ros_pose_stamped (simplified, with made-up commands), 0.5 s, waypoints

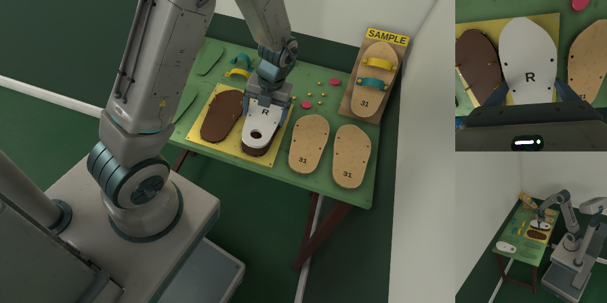R 458 -80 61, -1 0 -100, 22 -98 -1, 96. Base. Camera -94 -294 700, 50 29 -82, 55 -84 3
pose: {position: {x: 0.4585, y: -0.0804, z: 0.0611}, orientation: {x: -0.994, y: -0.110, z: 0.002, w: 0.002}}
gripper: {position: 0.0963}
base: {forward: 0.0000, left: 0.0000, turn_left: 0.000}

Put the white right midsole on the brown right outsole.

pose: {position: {x: 0.4590, y: -0.0806, z: 0.0387}, orientation: {x: -0.994, y: -0.112, z: 0.006, w: 0.003}}
gripper: {position: 0.0882}
